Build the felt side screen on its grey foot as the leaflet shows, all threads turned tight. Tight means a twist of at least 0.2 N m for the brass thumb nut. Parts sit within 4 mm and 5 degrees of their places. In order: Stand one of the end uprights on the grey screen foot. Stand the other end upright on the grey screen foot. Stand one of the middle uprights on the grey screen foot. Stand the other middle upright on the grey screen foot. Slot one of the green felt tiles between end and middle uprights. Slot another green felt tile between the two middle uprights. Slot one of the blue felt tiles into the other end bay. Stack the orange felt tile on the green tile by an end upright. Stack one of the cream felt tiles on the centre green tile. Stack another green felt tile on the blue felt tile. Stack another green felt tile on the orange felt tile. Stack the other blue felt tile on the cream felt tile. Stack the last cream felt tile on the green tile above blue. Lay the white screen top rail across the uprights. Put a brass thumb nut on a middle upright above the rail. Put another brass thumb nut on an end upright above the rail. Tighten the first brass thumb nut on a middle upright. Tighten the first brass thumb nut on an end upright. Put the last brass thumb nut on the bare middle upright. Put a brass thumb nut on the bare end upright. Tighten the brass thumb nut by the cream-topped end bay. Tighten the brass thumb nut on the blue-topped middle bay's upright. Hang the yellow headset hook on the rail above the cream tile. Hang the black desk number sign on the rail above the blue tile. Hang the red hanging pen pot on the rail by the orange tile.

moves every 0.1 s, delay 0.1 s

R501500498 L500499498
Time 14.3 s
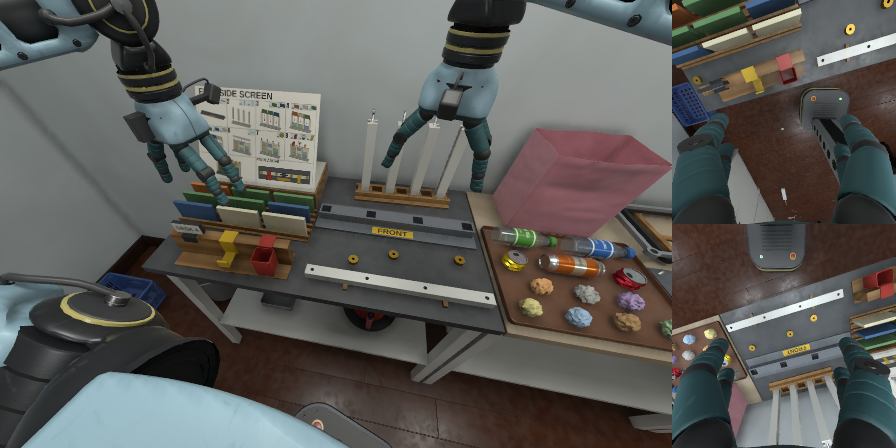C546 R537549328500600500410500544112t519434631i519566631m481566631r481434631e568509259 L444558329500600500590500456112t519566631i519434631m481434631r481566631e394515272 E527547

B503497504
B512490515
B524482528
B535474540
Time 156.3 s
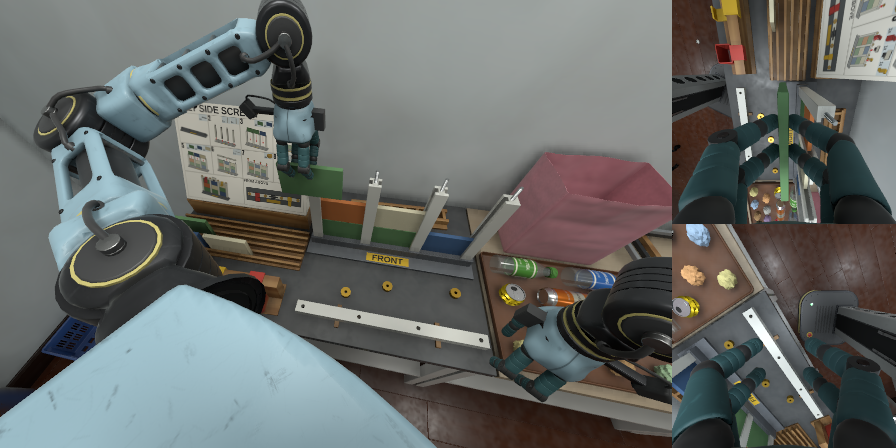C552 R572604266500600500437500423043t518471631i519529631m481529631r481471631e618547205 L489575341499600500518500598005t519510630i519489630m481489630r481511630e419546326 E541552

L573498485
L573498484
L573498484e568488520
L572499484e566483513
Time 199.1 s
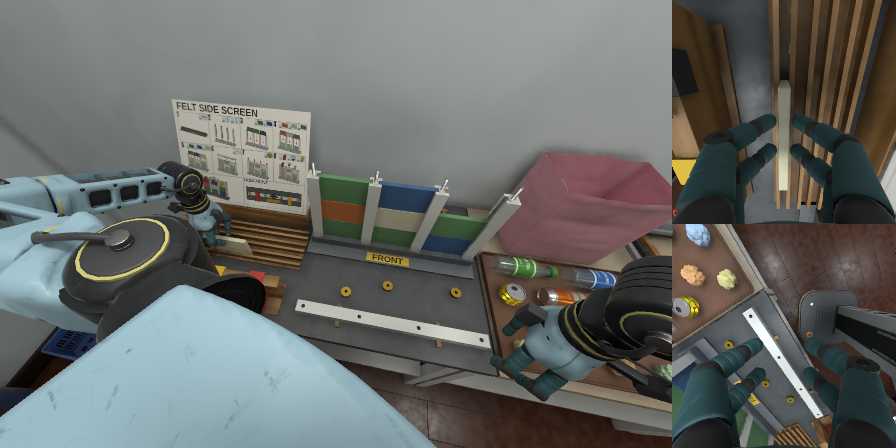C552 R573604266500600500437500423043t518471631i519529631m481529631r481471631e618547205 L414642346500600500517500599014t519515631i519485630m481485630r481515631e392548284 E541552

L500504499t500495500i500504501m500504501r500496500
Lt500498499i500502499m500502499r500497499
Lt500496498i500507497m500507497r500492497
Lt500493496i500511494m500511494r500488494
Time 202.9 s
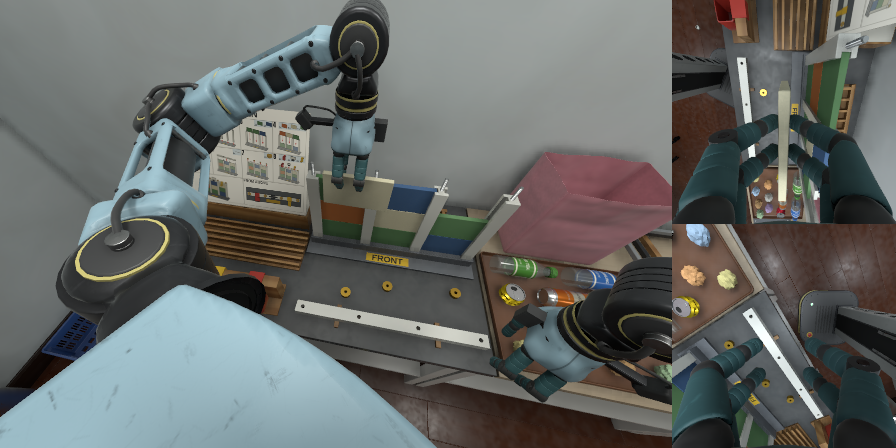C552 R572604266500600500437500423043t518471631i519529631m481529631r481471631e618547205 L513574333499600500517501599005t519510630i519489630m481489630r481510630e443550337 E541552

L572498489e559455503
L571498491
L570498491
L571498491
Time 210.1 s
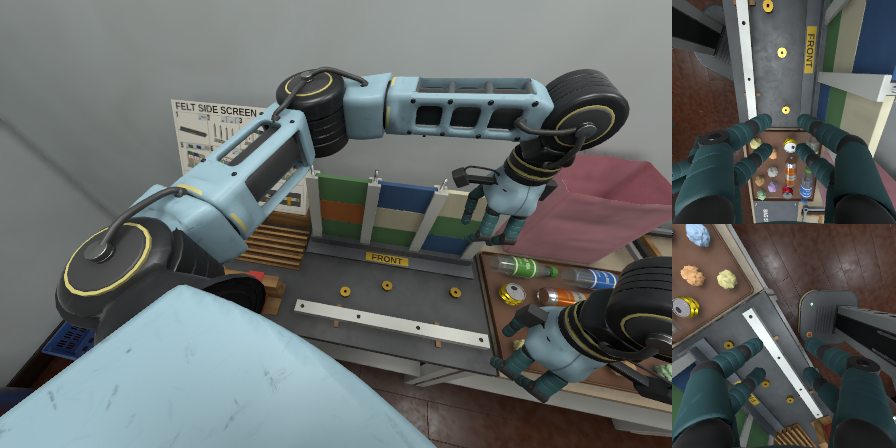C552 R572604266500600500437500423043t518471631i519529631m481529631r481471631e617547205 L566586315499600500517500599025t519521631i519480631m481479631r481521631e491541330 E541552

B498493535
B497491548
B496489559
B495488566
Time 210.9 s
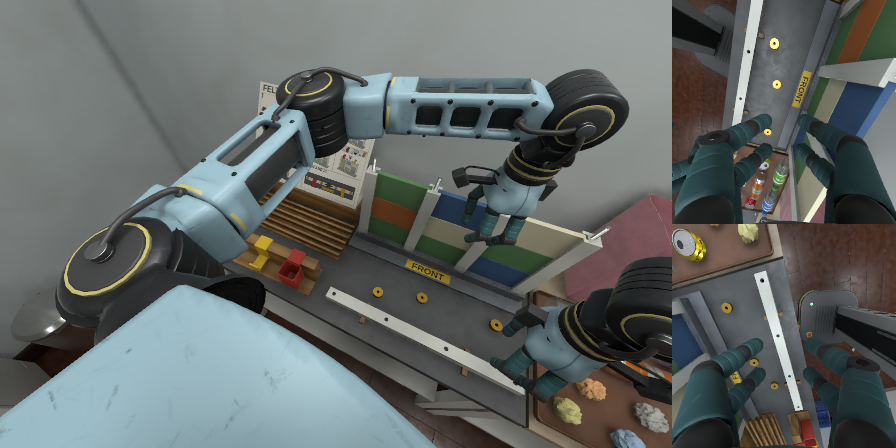C552 R572604266500600500437500423043t518471631i519529631m481529631r481471631e618547208 L566586315500600500517500599025t519521631i519480631m481479631r481521631e490541329 E541552

B496490556
B497492546
B498494533
B499497518
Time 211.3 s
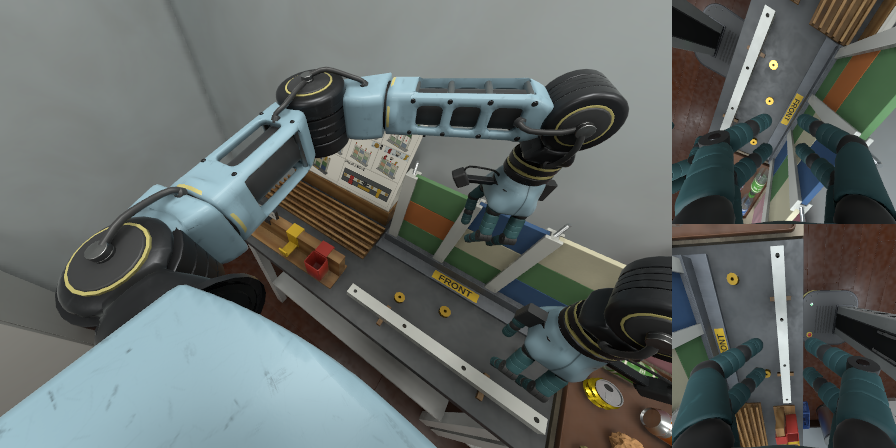C552 R572604266500600500437500423043t518471631i519529631m481529631r481471631e618547206 L566586315500600500517500599025t519521631i519480631m481479631r481521631e491541330 E541552

hold
hold
hold
hold
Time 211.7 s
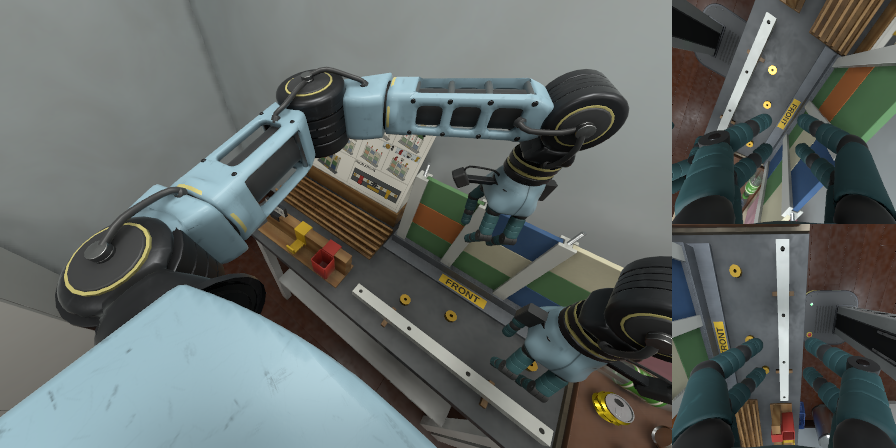C552 R572604266500600500437500423043t518471631i519529631m481529631r481471631e617547205 L566586315499600500517500599025t519521631i519480631m481479631r481521631e492541330 E541552

E499500
E484501
E456502
E422504
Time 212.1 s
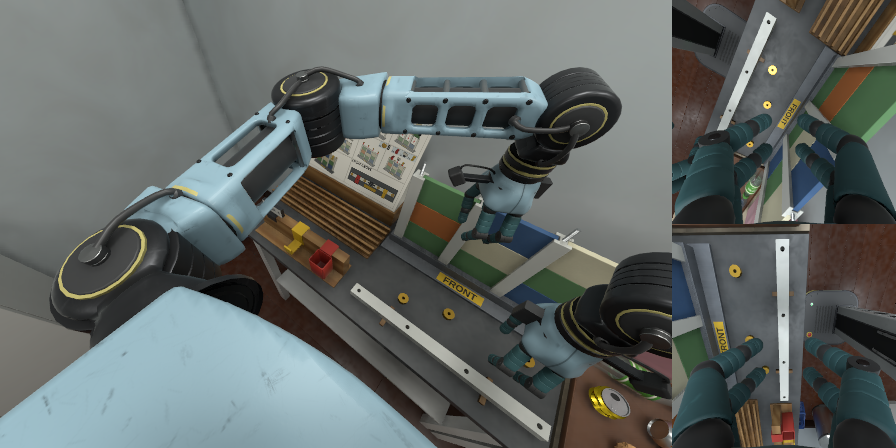C552 R570604270500600500442500419043t518471631i519529631m481529631r481471631e619547212 L561586319499600500511500599025t519521631i519480631m481479631r481521631e486541329 E537552

E393505
E376506
E376506
E393505
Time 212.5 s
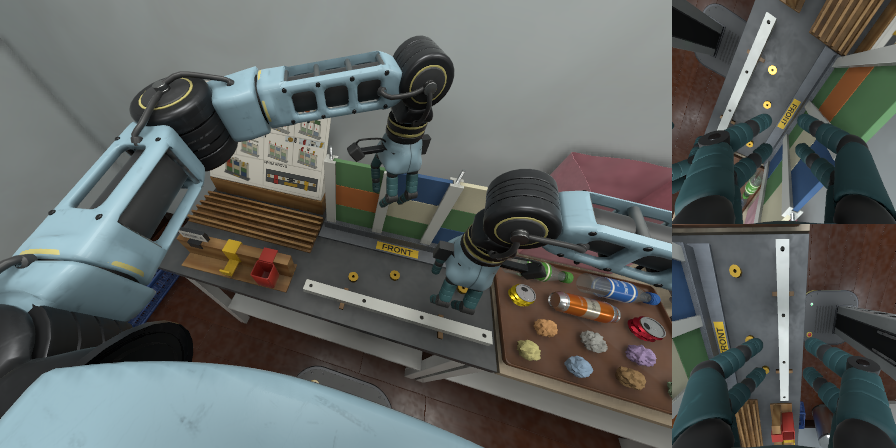C554 R543603298500600500487500401043t518471631i519529631m481529631r481471631e613547270 L512586336500600500463500593025t519521631i519480631m481479631r481521631e441540311 E509554

E425504
hold
hold
hold
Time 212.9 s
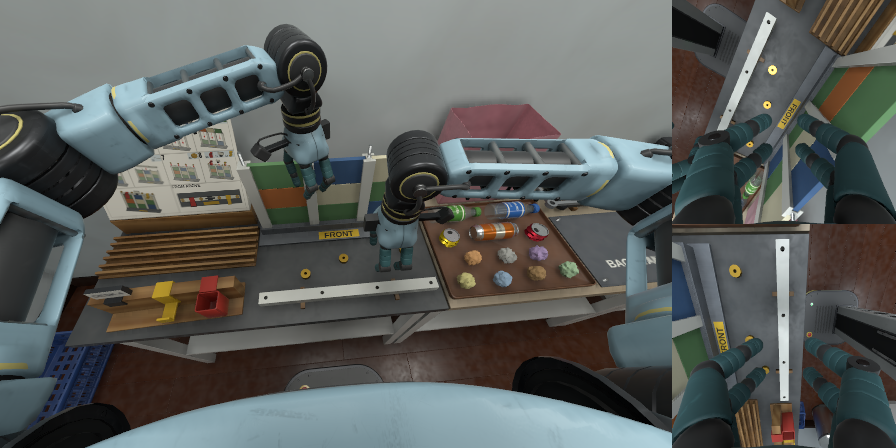C554 R524603306500600500512500401043t518471631i519529631m481529631r481471631e599547297 L485586336500600500440500580025t519521631i519480631m481479631r481521631e422540293 E494555

hold
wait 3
R501502499 L498504496500501500500t500508500i500491500m500491500r500509500
R504506499 L496511491500503500500
R508513500 L493523484500506500500
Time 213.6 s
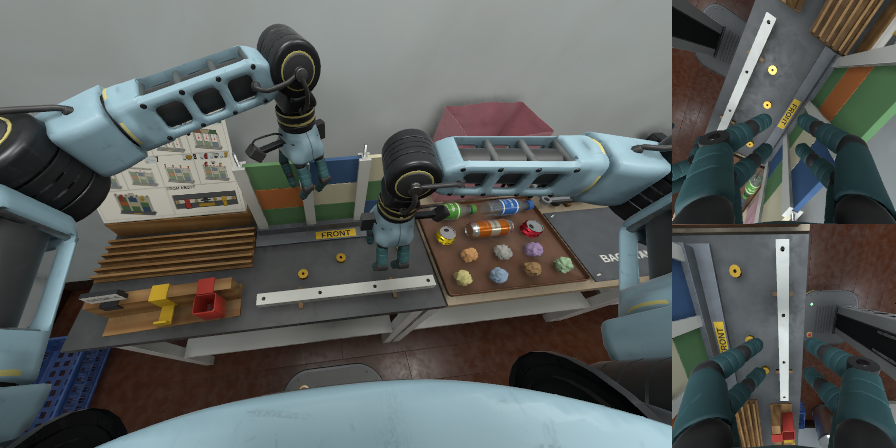C554 R524604307500600500513500401043t518471631i519529631m481529631r481471631e600547297 L484586335500600500440500580032t519525631i519476631m481476631r481524632e421541292 E494555

R512520500 L490533477500509500500
R517528501 L487543471500512500500
R520534501 L485550467500513500500
R523538501 L484553465500514500500
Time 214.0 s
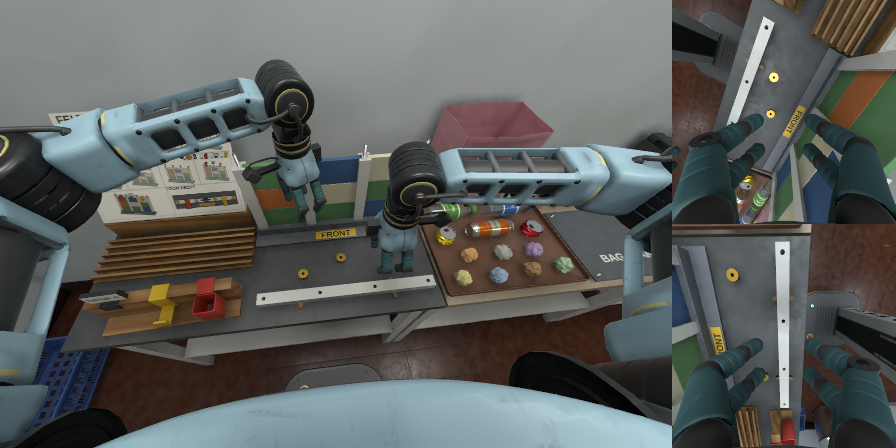C554 R528611307500600500513500401043t518471631i519529631m481529631r481471631e604550294 L481598328499600500449500586042t519529631i519471631m481471631r481530632e414547290 E494555

R525540501 L484554464500514500500
R526541501 L485554464500515499500
R526541502 L485554464499515499500
R525541502 L485555464499515500500
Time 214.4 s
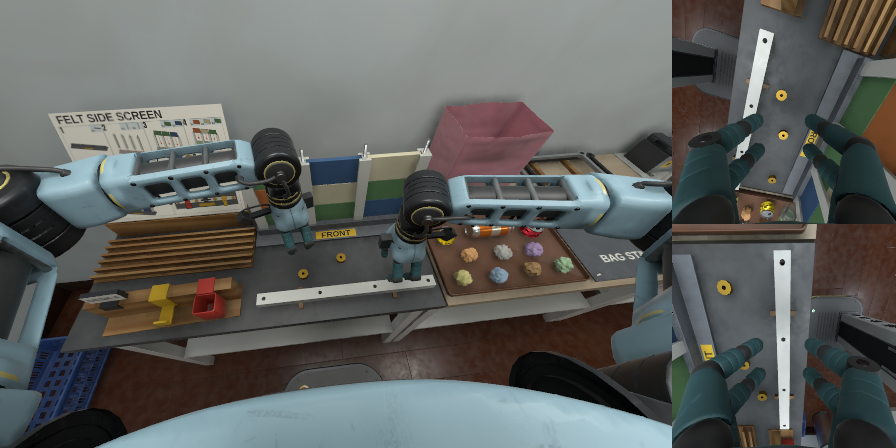C554 R536624308500600500513500401043t518471631i519529631m481529631r481471631e609555288 L476616317500600501464499593042t519529631i519471631m481470631r481530632e406555285 E494555

R524540502 L484554464499514500500
R522535501 L485551466500514500500
R519529501 L486546469500512500500
R514521500 L489535475500510500500
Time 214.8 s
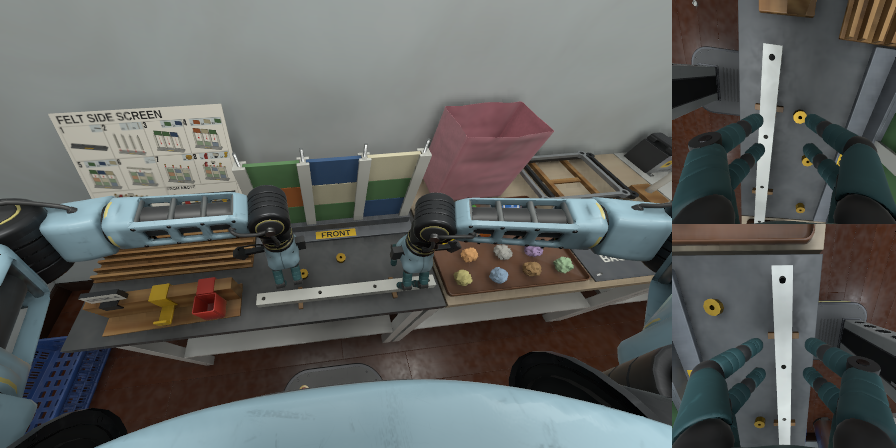C554 R544637309500600500513500401043t518471631i519529631m481529631r481471631e613559284 L471634306500600500480500598042t519529631i519471631m481470631r481530632e401562280 E494555

R509514500 L493524482500507500500
R505508500 L496513490
Re500498501 L498506495
Le500498501
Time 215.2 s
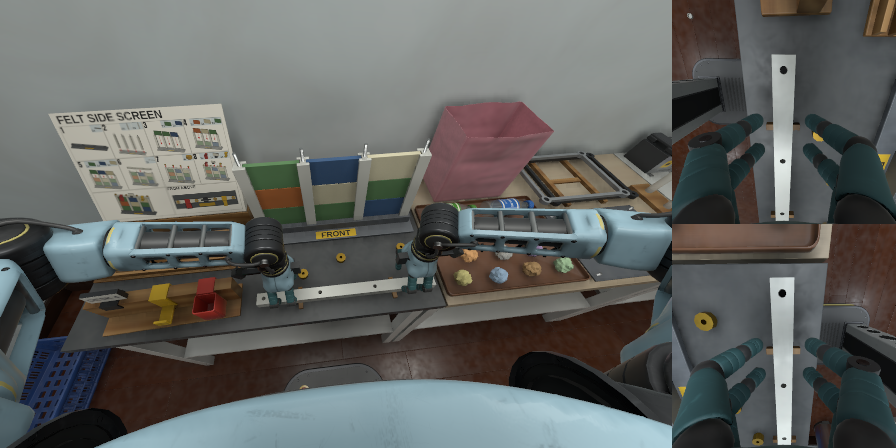C554 R547642310500600500513500401043t518471631i519529631m481529631r481471631e613559283 L469642300500600500487500599042t519529631i519471631m481470631r481530632e399565278 E494555

hold
hold
hold
hold
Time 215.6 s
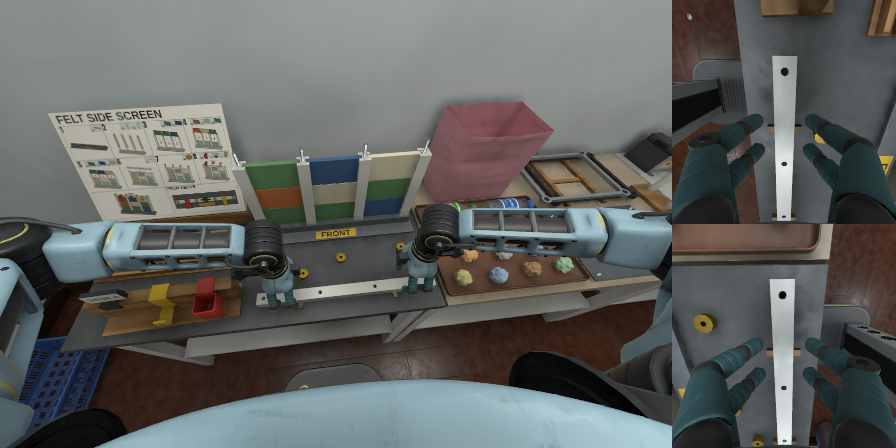C554 R547642310500600500513500401043t518471631i519529631m481529631r481471631e613559283 L469642300500600500488500599042t519529631i519471631m481470631r481530632e399564279 E494555

hold
R499499499
L500500500
R498499499
L500500500
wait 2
R500505500 L500505499
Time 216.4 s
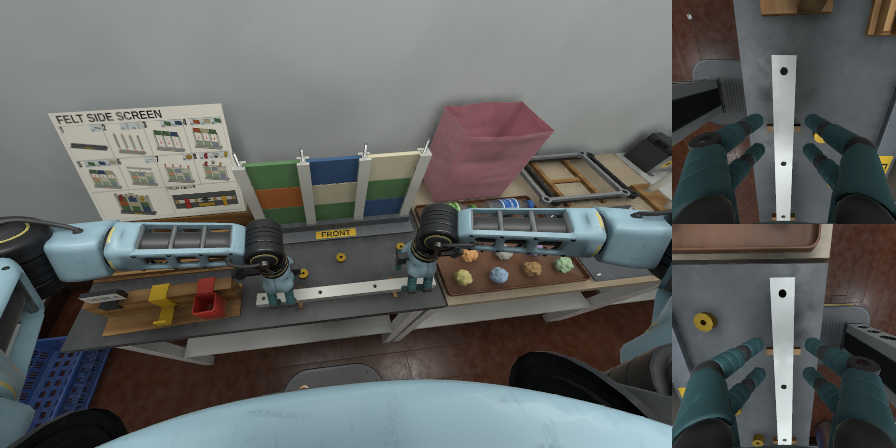C554 R547642310500600500513500401043t518471631i519529631m481529631r481471631e613559284 L469642300500600500488500599042t519529631i519471631m481470631r481530632e399564279 E494555

R500511500 L500510499
R500519500 L500519499
R500524500 L500524499500499500500
R500525500 L500526499
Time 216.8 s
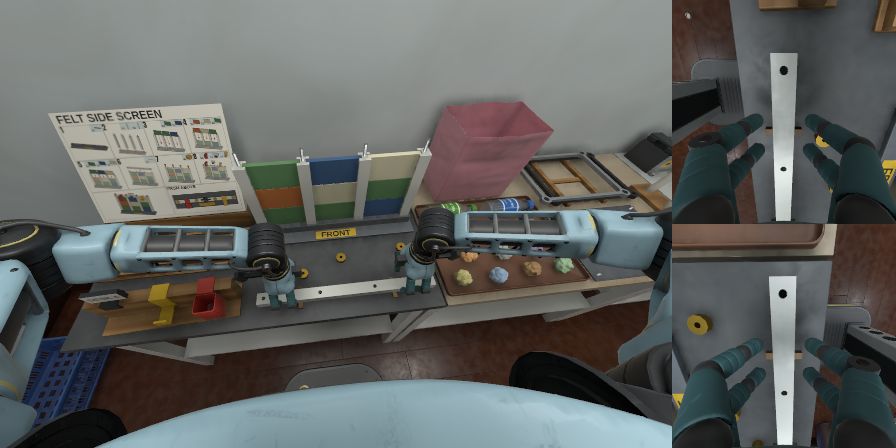C554 R547647310500600500513500401043t518471631i519529631m481529631r481471631e612561285 L469647300500600500487500599042t519529631i519471631m481470631r481530632e401566279 E494555

R500524499t500506500i500495500m500494500r500506500 L500524499t500494500i500506500m500506500r500493500
R500520499t500502500i500497500m500496500r500503500 L499520499i500510500m500511500r500489500
R500516499t500509498i500486497m500486497r500514497 L499516499i500507500m500510500r500494500
R500509499t500505500i500496500m500495500r500505500 L499510499t500494500i500505500m500505500r500494500
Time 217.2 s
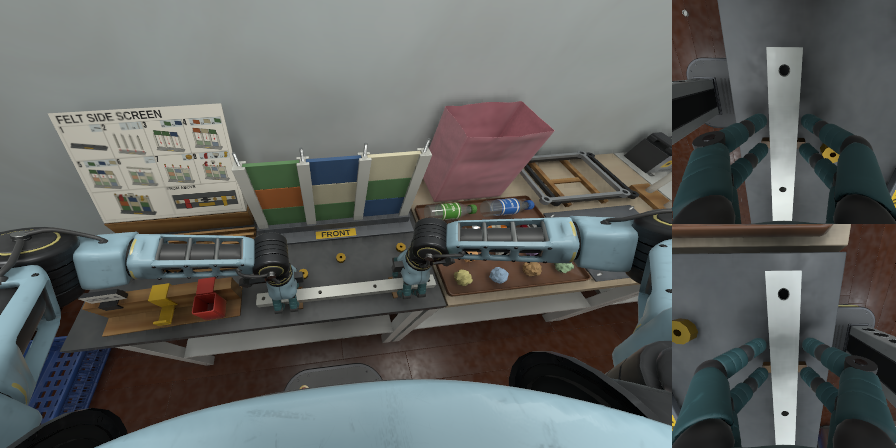C554 R547655310500600500513500401035t518475631i519525631m481524631r481475631e610564286 L469654300500600500487500599030t519524631i519478631m481478631r481523632e402570279 E494555

Ri500496500m500495500r500504500 Lt500497499i500502499m500502499r500496498
Rt500499501i500500501m500499501 Lt500491497i500513496m500512496r500485495
R499501499t500507498i500486497m500486496r500514496 Lt500484494i500524490m500525490r500474489
Rt500515494i500475490m500475489r500525489 Lt500481492i500530486m500530485r500469485
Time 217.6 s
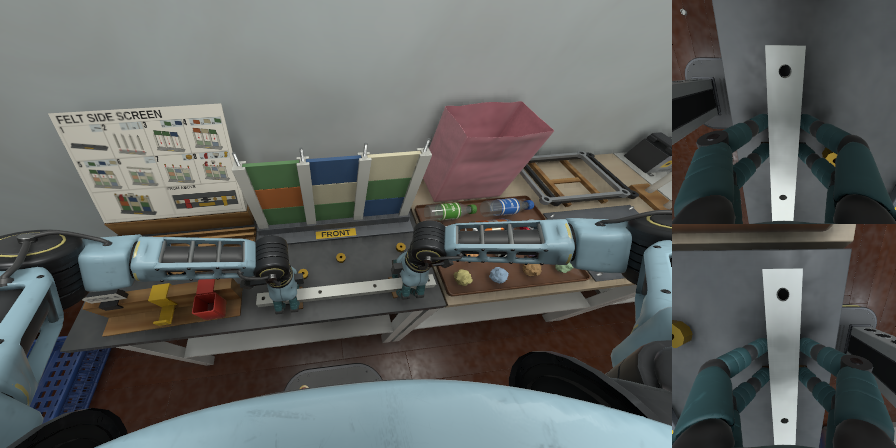C554 R547656310500600500513500401027t518478631i519521631m481521631r481479631e610564286 L469656300500600500487500599025t519521630i519480630m481479631r481520631e402571279 E494555

Rt500520492i500470486m500469485r500531485 L500500499m500530485
R500497499 L500497499
R500491499m500471486 L500491499
R499481500 L500482500i500529486
R499472501 L500472501
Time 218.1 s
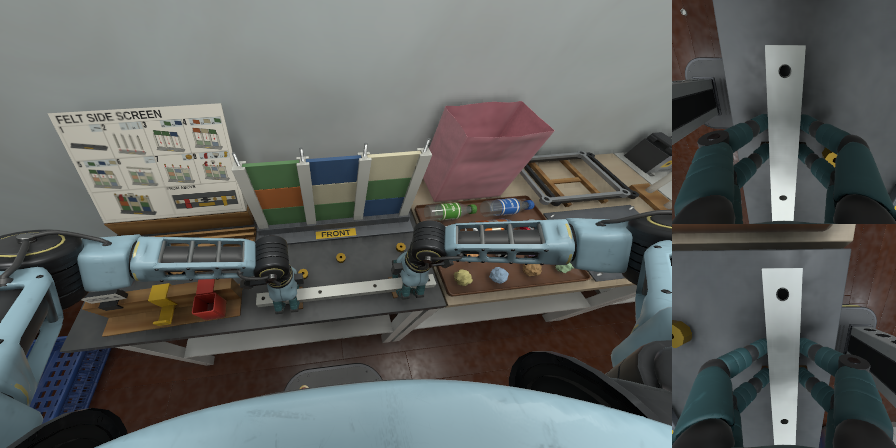C554 R547654310500600500513500401024t518480630i519520630m481520630r481480630e610563285 L469654300500600500487500599024t519520630i519480630m481480630r481520631e402570278 E494555

R498463504t500518493e505484499 L499463504e494481502
R497457511 L498456511e494477503
R496451518 L496451518e494475503
R495447524 L495448524e495475503
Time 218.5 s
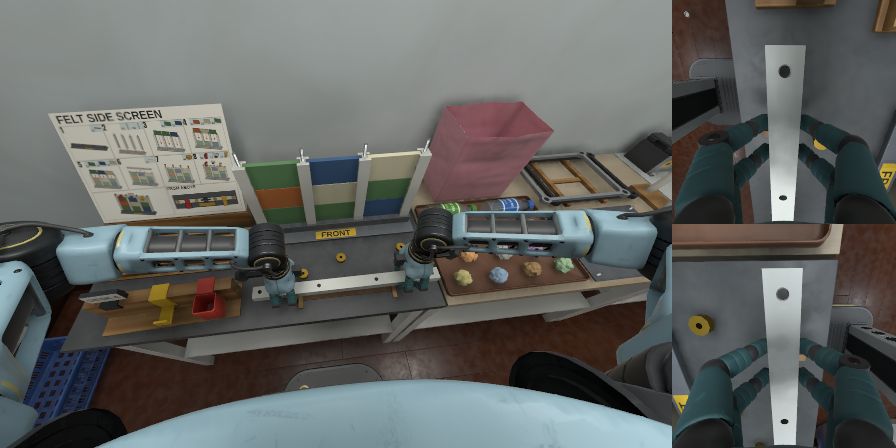C554 R547643313500600500513500401024t518480630i519520630m481520630r481480630e612558285 L469643303500600500487500599024t519520630i519480630m481480630r481520631e400563279 E494555

R494444527 L495445527e496475503
R494443529 L494443528e499474504
R494442529 L494442529e500474504
R494442529 L494442529e503475505
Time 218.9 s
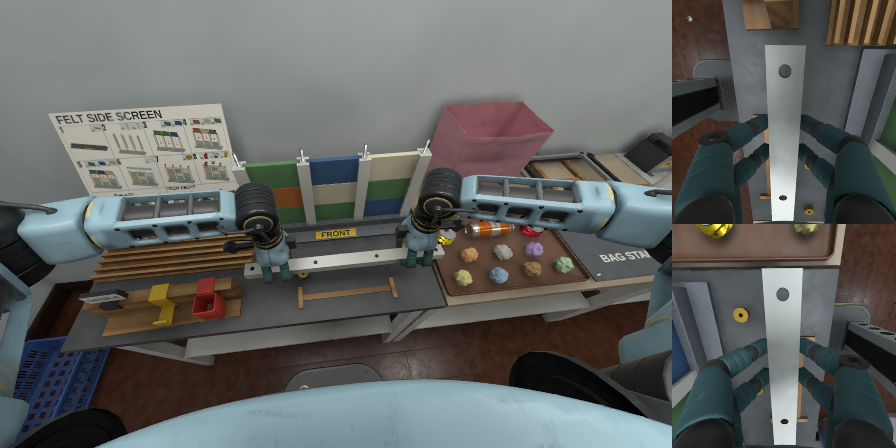C554 R545625322500600500513500401024t518480630i519520630m481520630r481480630e611552287 L467624312500600500487500599024t519520630i519480630m481480630r481520631e399555280 E494555

R493442529 L494442529e504476505
R493442529 L494442529
R493442529 L494442529
R494442529 L494443529
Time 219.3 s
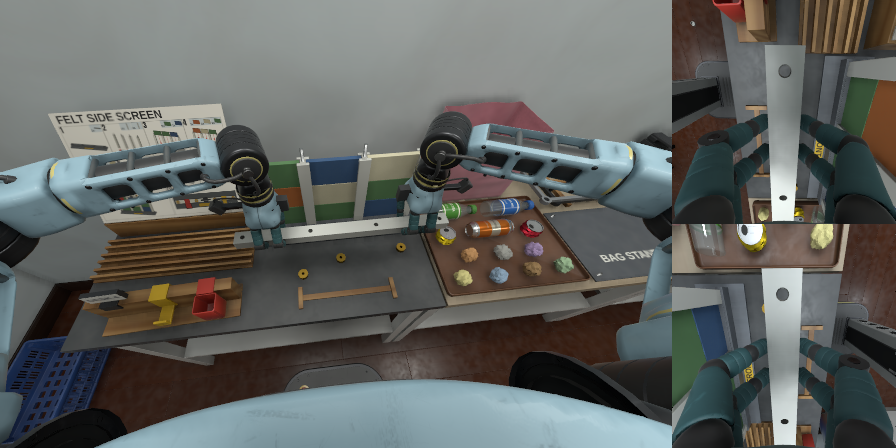C554 R543606332500600500513500401024t518480630i519520630m481520630r481480630e607546291 L465606322500600500487500599024t519520630i519480630m481480630r481520631e400547281 E494555

R494444530 L495445529
R494448531500499500500 L495448530
R494455531 L495455531
R494463531 L495463532
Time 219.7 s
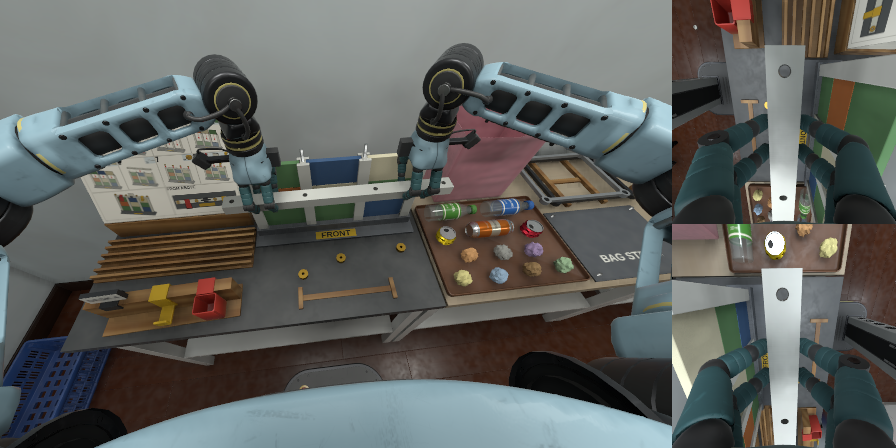C554 R541588342500600499513499401024t518480630i519520630m481520630r481480630e600540297 L463588332500600500487500599024t519520630i519480630m481480630r481520631e405540284 E494555

R495472532 L495472532
R495479532 L495479532
R495484530 L496484530
R496489525 L497489525
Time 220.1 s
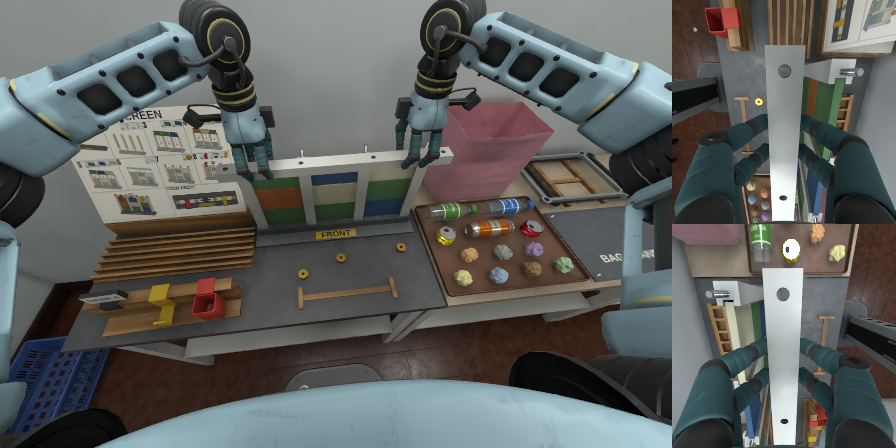C554 R539578353500600499513499401024t518480630i519520630m481520630r481480630e592537301 L461578343500600499487501599024t519520630i519480630m481480630r481520631e412536287 E494555

R497493517 L498494518
R498497510 L498497510
R499499505 L499499505
hold
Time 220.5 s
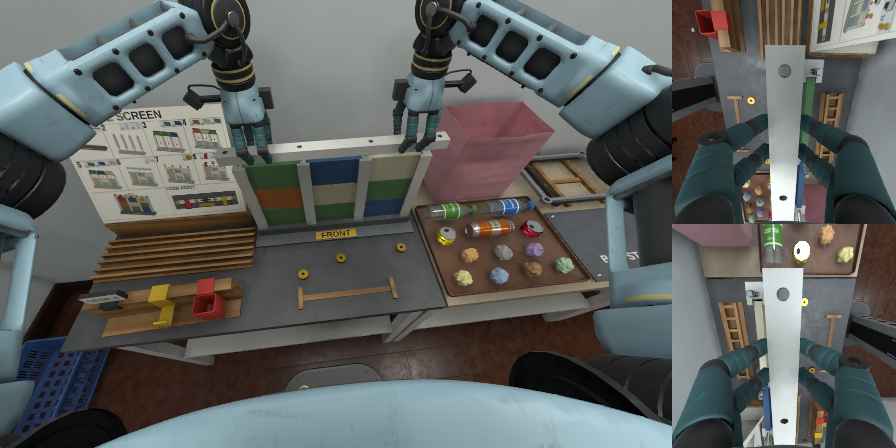C554 R538576359500600499513499401024t519480630i519520630m481520630r481480630e587536303 L460576349500600499487501599024t519520630i519480630m481480630r481520631e415536289 E494555

R499500500
hold
L500499499
hold
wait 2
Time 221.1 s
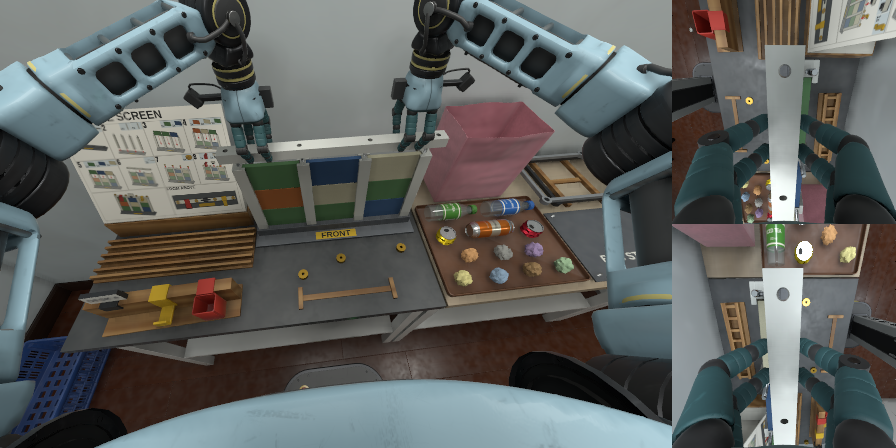C554 R538576360500600500513500401024t519480630i519520630m481520630r481480630e587536303 L460576350500600500487500599024t519520630i519480630m481480630r481520631e415536289 E494555

R499500502 L500500502
R499500505 L499500506
R499501509 L499501509
R498501511 L499502511
R498502513 L498502514
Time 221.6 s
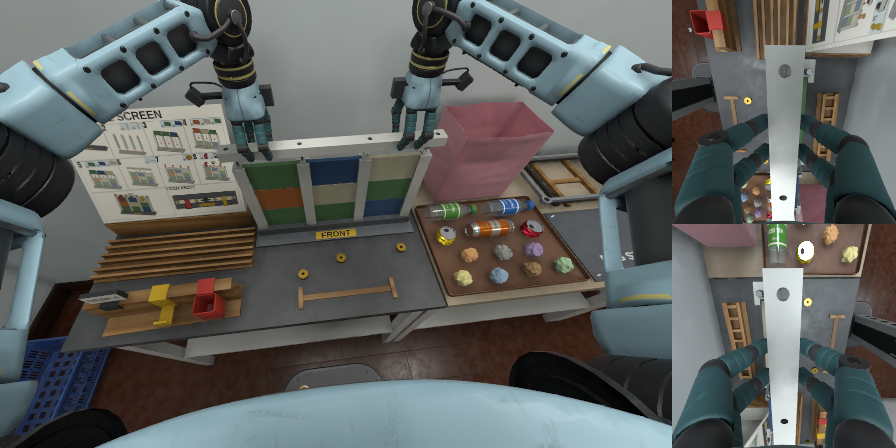C554 R538577362500600500513500401024t519480630i519520630m481520630r481480630e585536304 L460577352500600500487500599024t519520630i519480630m481480630r481520631e418536290 E494555

R498502514 L498502515
R498503511501500501500 L499503512
R499504507 L499505507
R499505502 L500505502
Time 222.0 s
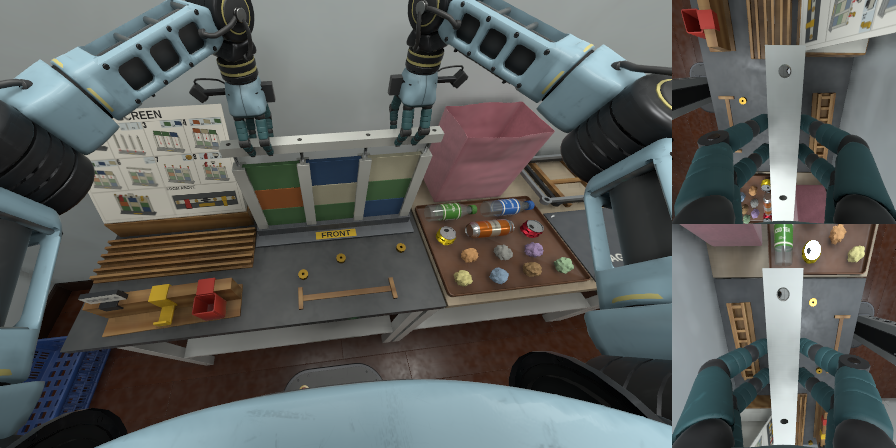C554 R537578367500600500513500401024t519480630i519520630m481520630r481480630e581537305 L459578357500600499487501599024t519520630i519480630m481480630r481520631e422536291 E494555

R499504499 L500505499i500530485m500530485
R499504498 L500504498
R499504498500500500500 L500504498
R500504498 L500504498
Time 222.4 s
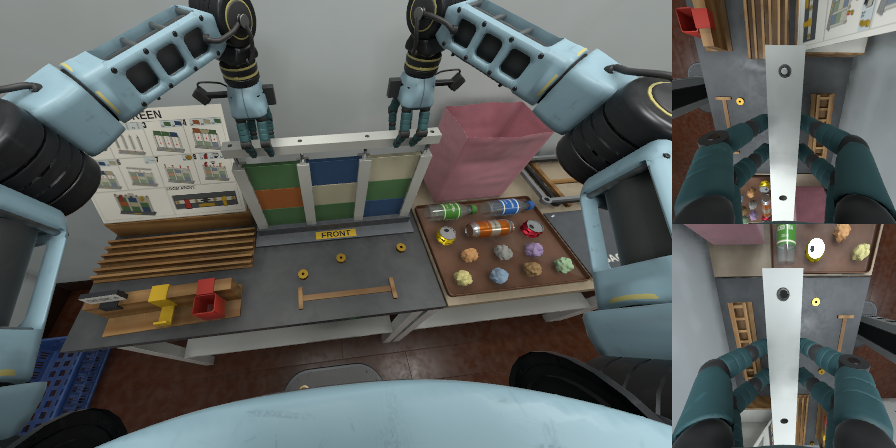C554 R537580368500600500513500401024t519480630i519520630m481520630r481480630e581537306 L459580358500600500487500599024t519520630i519480630m481480630r481520631e422537291 E494555

R500504498 L500504498
L500503498
hold
hold
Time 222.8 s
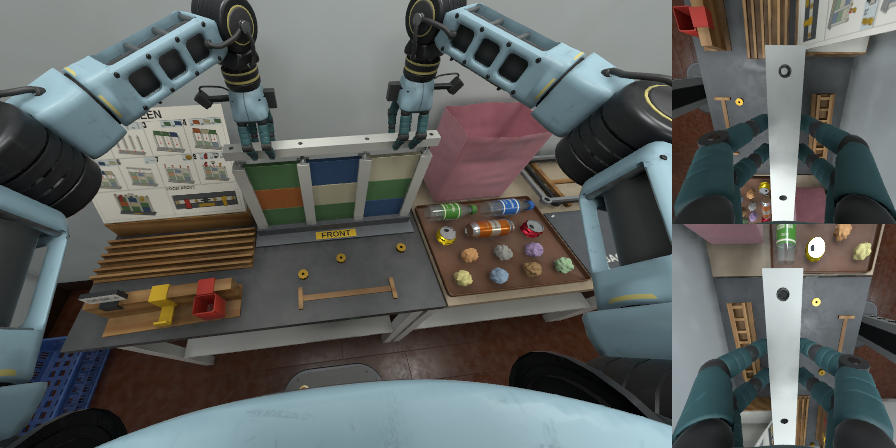C554 R537581368500600500513500401024t519480630i519520630m481520630r481480630e582538305 L459581358500600500487500599023t519520630i519480630m481480630r481520631e422538291 E494555

R499499498
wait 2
R499502498 L500502498
R500505498 L500505498
R500508498 L500508498
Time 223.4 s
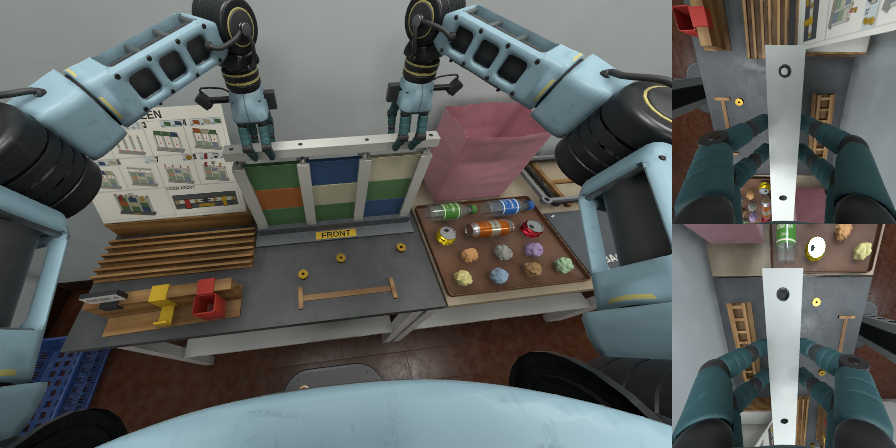C554 R537582368500600500513500401024t519480630i519520630m481520630r481480630e582538306 L459582358500600500487500599023t519520630i519480630m481480630r481520631e421538291 E494555

R500509498 L500510498
R499510499 L500511498
R499511498 L500511498
R499510498 L500510498
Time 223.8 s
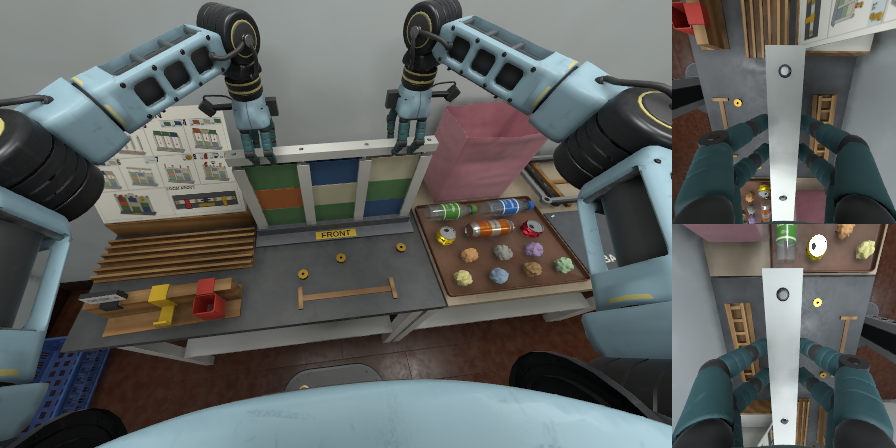C554 R537586368500600500513500401024t519480630i519520630m481520630r481480630e582540306 L459586358500600500487500599023t519520630i519480630m481480630r481520631e421540291 E494555

R499509498t500513495i500478490m500477490r500523490 L500509498t500487496i500523490m500523490r500477491
R499506498t500504499i500492498m500492498r500508498 L500506499t500496499i500508498m500508498r500492498
Rt500499500i500501500m500501500r500499500 Lt500501500i500499500m500499500r500501500
Rt500497500i500503500m500503500r500497500 Lt500503500i500497500m500497500r500503500
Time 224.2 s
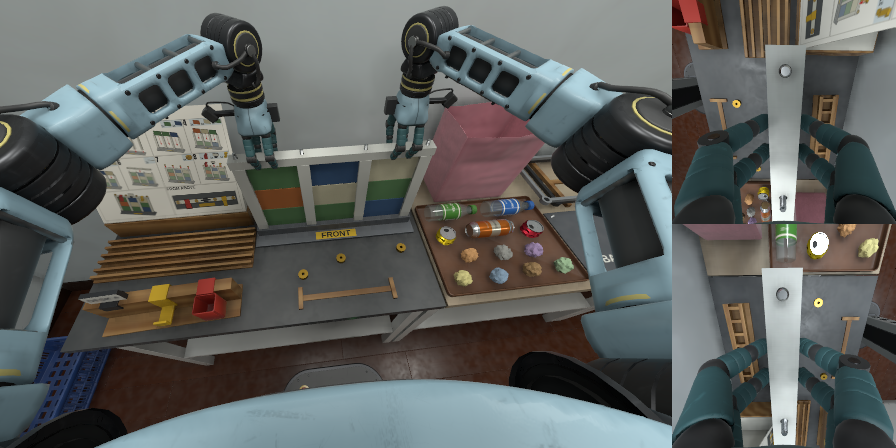C554 R537588368500600500513500401026t519478630i519520630m481520631r481478631e582541306 L459588358500600500487500599026t519521630i519479631m481479631r481521631e421541292 E494555

Rt500495500i500505500m500505500r500495500 Lt500505500i500495500m500495500r500505500
Rt500493500i500508500m500508500r500493500 Lt500507500i500493500m500493500r500508500
hold
R500498498 Lr500504500
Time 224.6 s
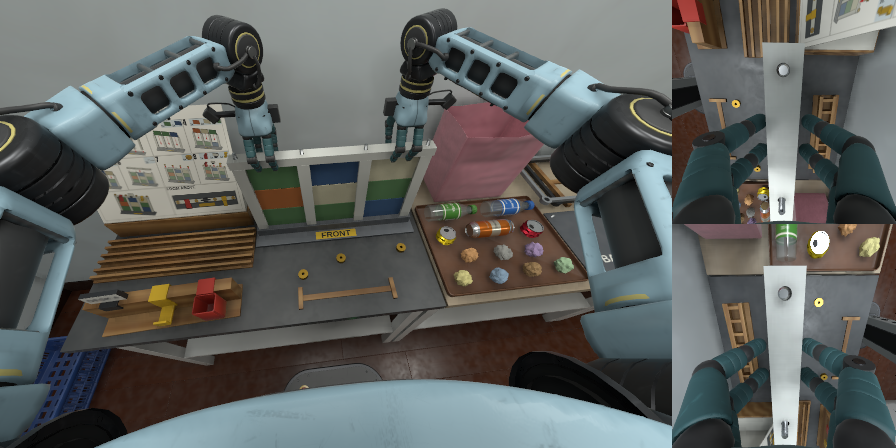C554 R537589368500600500513500401039t519472630i519527631m481527631r481472631e582541305 L459589358500600500487500599038t519528630i519473631m481473631r481528631e421541291 E494555

Rt500499500m500502500
Rt500500501
Ri500500501
hold
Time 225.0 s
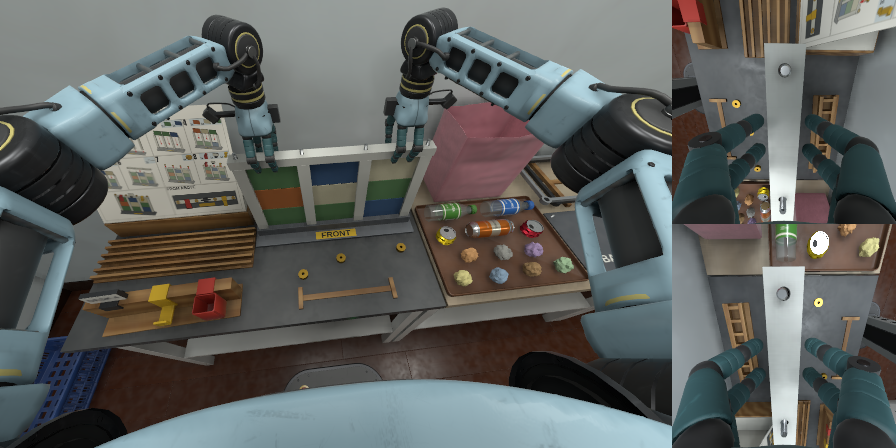C554 R537588368500600500513500401042t519471631i519529631m481529631r481471631e582541306 L459588358500600500487500599041t519529630i519471631m481471631r481529631e421541292 E494555

hold
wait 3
L499499497
R500499498
hold
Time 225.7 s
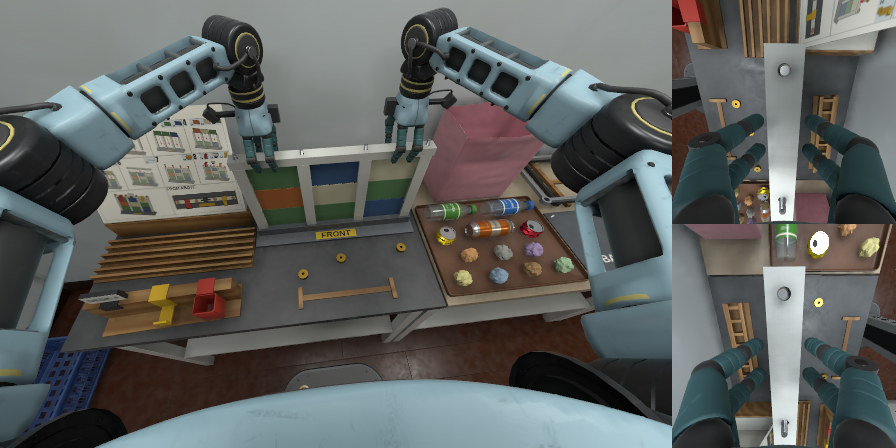C554 R537589368500600500513500401042t519471631i519529631m481529631r481471631e582541306 L459588358500600500487500599041t519529630i519471631m481471631r481529631e420541292 E494555

hold
hold
R500493498 L500493498
R500486498 L499485498
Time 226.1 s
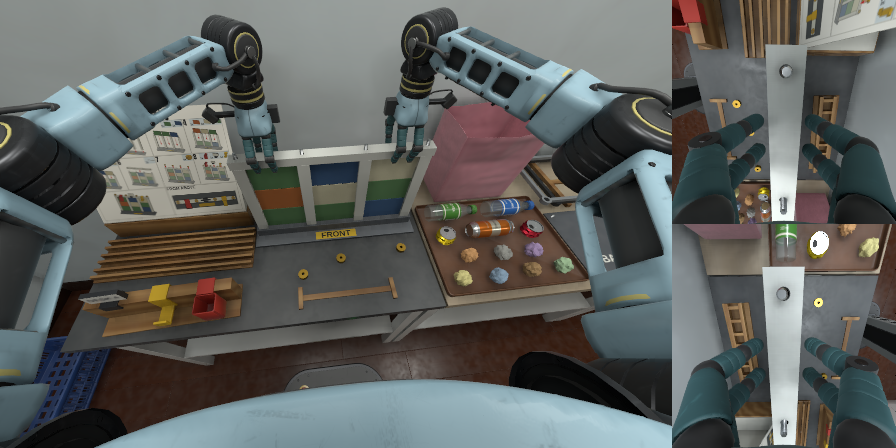C554 R537588368500600500513500401042t519471631i519529631m481529631r481471631e583541306 L459588358500600500487500599041t519529630i519471631m481471631r481529631e420541292 E494555

R499471497500499500500 L498470497500499500500
R498462492500497499500t500505500i500494500m500496501r500504501 L495460492500497500500t500496500i500504500m500504500r500495500
R495468475500489499500e508485494 L483467479500491500500
R491482457500481500500t500505500m500495500r500504500 L470481464500485500500m500504500r500495500
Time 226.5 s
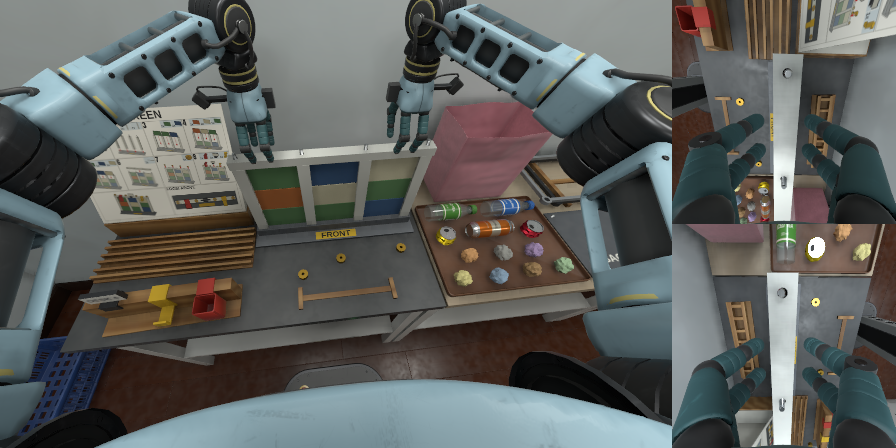C554 R537578365500600500517500401035t519474631i519526631m481527631r481473631e583537305 L457578355500600500483500599037t519527630i519473631m481473631r481526631e418536290 E494555

R488497442500474500500t500505500i500494500m500494500r500505500 L459496453500480500500t500496500i500504500m500504500r500495500
R486507436500471500500t500504500m500494500r500506500 L454504448500477500500i500504500m500504500r500495500e440503465
R484516436499468500500 L453508447499476499500t500496500m500504500
R481524440499466500500t500505499i500492498m500492498r500508498 L453509447499476499500t500497500i500503500m500504500
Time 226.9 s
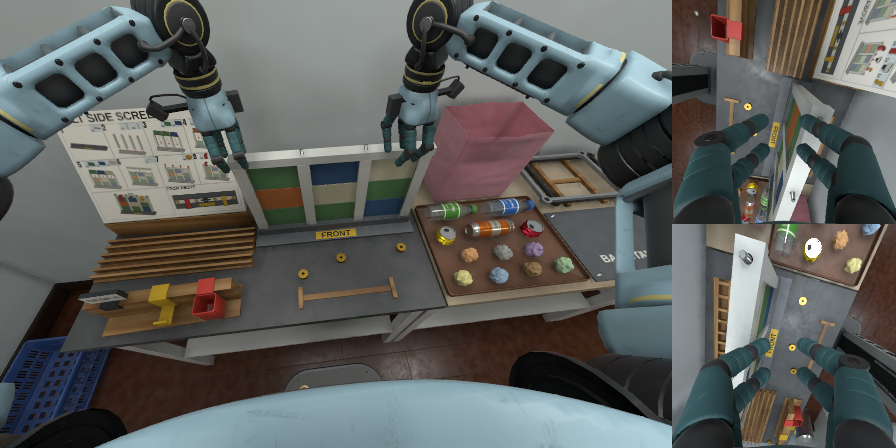C554 R533579347500600501546501411025t519479631i519520631m481521631r481478631e593537300 L444577340500600501460499592029t519523630i519478631m481478631r481521631e399537279 E494555

R477535450499465500500t500501500i500499500m500499500r500502500 L453511448499476500500t500496499i500507498m500507498r500492498
R473545462499464500500i500501500 L452513450499476500500t500499500i500502500m500501500r500499500
R471553475498464500500r500498501 L449517455498477500500t500494498i500510497m500510497r500489496
R469557485499465500500 L446521461498477500500t500502501i500498501m500498501r500502501
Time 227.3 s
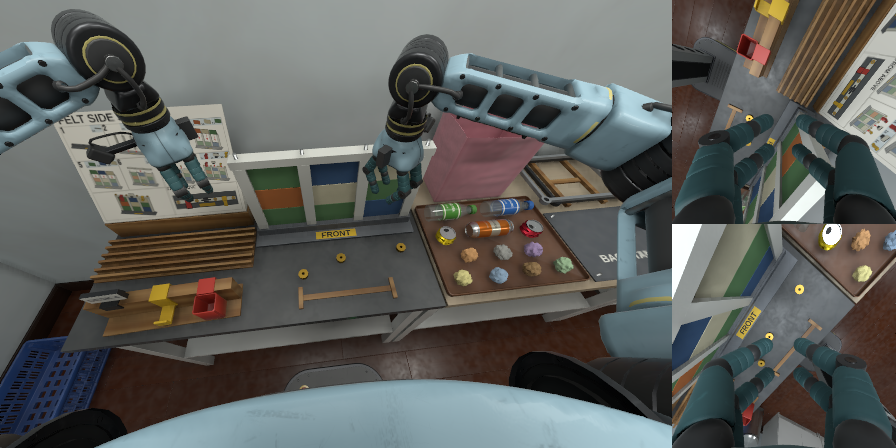C554 R525592333500600501578500437023t519481631i519519631m481519631r481481631e594543301 L428581324500600501437499578021t519519630i519482630m481482630r481517630e384540263 E494555

R469559491499467500500i500501500m500501500 L444526469498478500500t500496499i500507498m500508498r500493498
R469560494500468501500 L443530475499478500500t500502502i500495502m500495502r500506502
R470560495500468501500e472524512 L442532480499479500500t500501501
R471560496500468501500e473522510 L442533482500480501500i500495502
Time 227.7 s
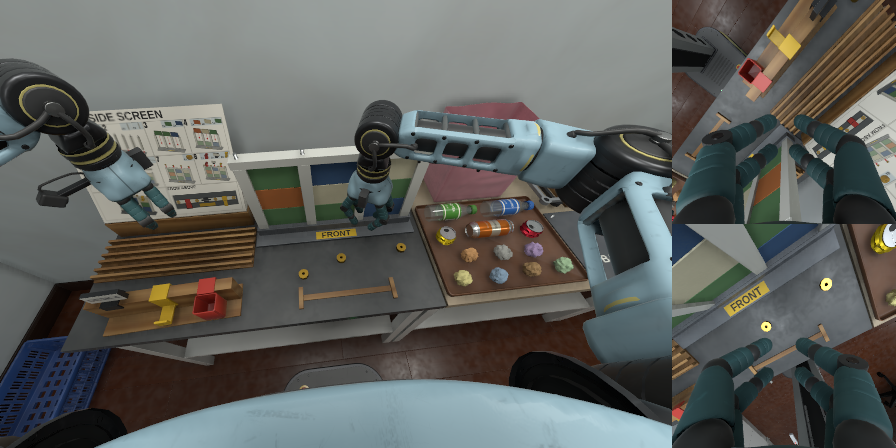C554 R515612331501600499595499470024t519480631i519520631m481520631r481480631e586551305 L410591315501600500420500559020t519519631i519483630m481483630r481516630e377545246 E494555

R474561497501470501500 L442533484500480501500
R478562499501472501500 L442533484500480501500
R483560501501475501500 L442533485500480501500r500501500
R487556502501479501500 L442533485500481501500
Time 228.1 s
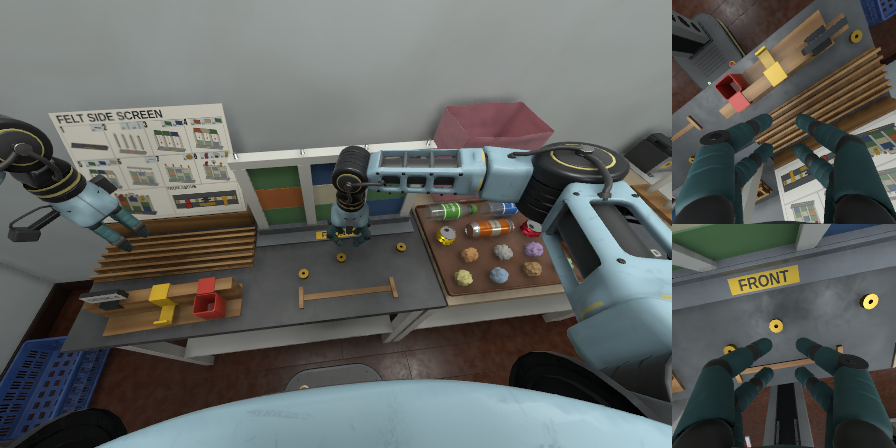C554 R506632330501600499600499503024t519480631i519520631m481520631r481480631e577559307 L390602310501600500408500540023t519520631i519480631m481480631r481519631e375548235 E494555

R492544502501484501500 L442533485500481501500
R495531502501489501500 L443533485500480501500
R498517501 L443532485500480501500
L443533485500480501500
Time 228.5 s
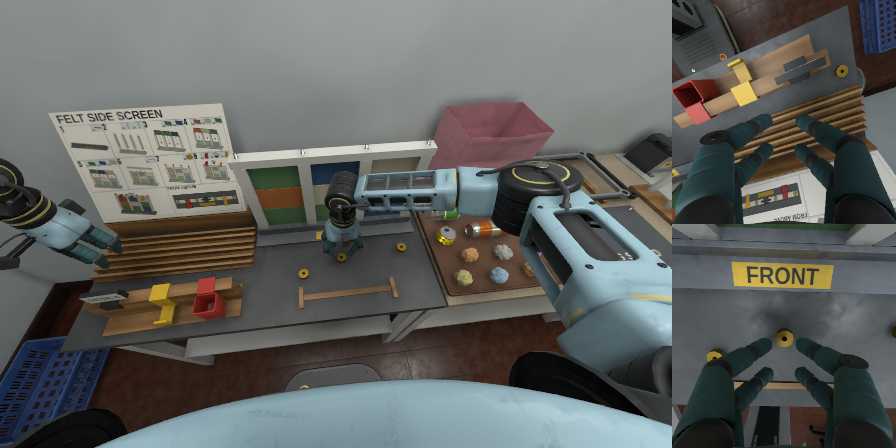C554 R504644331500600500598500518024t519480631i519520631m481520631r481480631e573564307 L371613305501600500402501518023t519520631i519480631m481480631r481520631e374549229 E494555

L443534485500480501500
L445537486500480501500
R501500499500500500500 L449541489501479501500
L454546491501479501500
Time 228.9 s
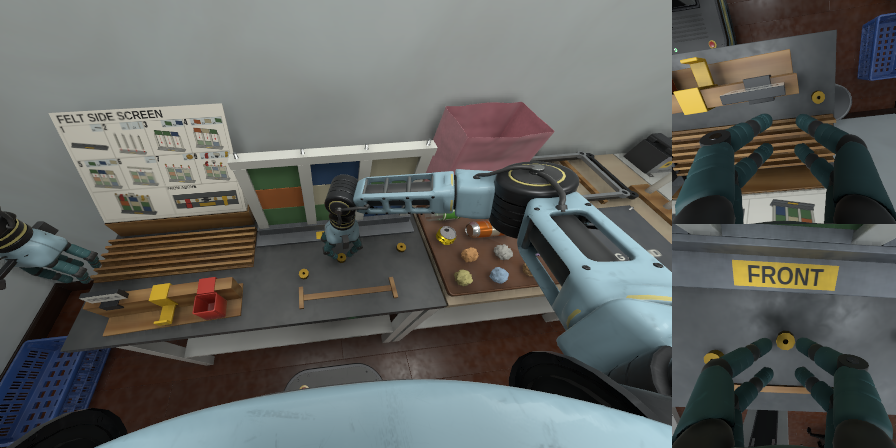C554 R504645331500600500598500519024t519480631i519520631m481520631r481480631e573565307 L352626301501600499400501495023t519520631i519480631m481480631r481520631e374551230 E494555

L461548493501480501500e502510526
L467546495500481501500
L475536497500485502500
L483525498501489502500
